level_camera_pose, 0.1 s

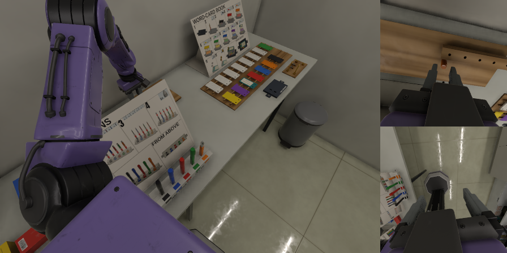R 346 256 83, 0 100 0, 81 0 -59, 94. L -241 595 587, 1 100 1, 68 -1 74, 32. Base. Head 36 54. Camera 672, 0 81 59, 100 0 0
R586564271500600500581500441094 L440649397501600501568499574032 B500500500 E500500

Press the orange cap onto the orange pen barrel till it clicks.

L440653397500600500568500574032 E499500
